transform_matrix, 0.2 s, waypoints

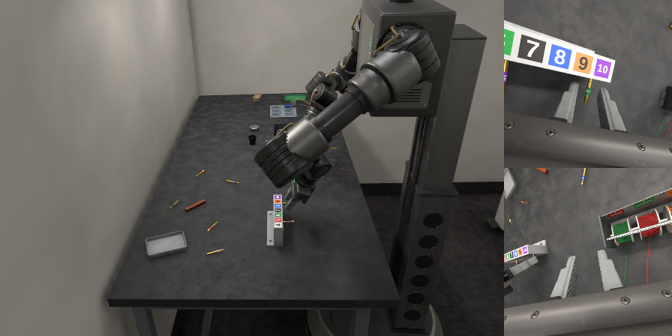R 334 -146 142, 48 36 -80, 7 -93 -37, 30. L 355 103 55, 39 -26 -88, 6 -95 31, 30. Base. Camera 321 1231 835, 12 -86 -50, -99 -11 -4
right matrix: 0.874 0.067 0.481 0.334 -0.125 -0.926 0.356 -0.146 0.469 -0.371 -0.801 0.142; gripper: 0.030
left matrix: 0.917 0.064 0.394 0.355 0.180 -0.947 -0.265 0.103 0.356 0.314 -0.880 0.055; gripper: 0.030
base: 0.000 0.000 0.000

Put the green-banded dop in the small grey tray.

right matrix: 0.875 0.070 0.480 0.334 -0.123 -0.926 0.358 -0.146 0.469 -0.372 -0.801 0.142
left matrix: 0.916 0.063 0.397 0.354 0.177 -0.949 -0.259 0.103 0.360 0.308 -0.881 0.055; gripper: 0.000
base: 0.000 0.000 -0.001
